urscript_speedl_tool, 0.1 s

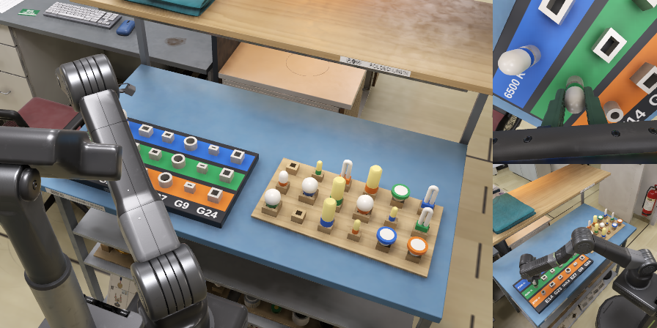R -405 1067 1191, 0 100 0, 33 0 -94, 25. Base. Camera 1997, 1 71 70, 100 -1 0

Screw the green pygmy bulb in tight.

speedl(in_tool([0.000, 0.000, 0.000, 0.01, 0.01, 2.09]), a=5)
rq_move(216)
set_base([0.000, 0.000, 0.00])
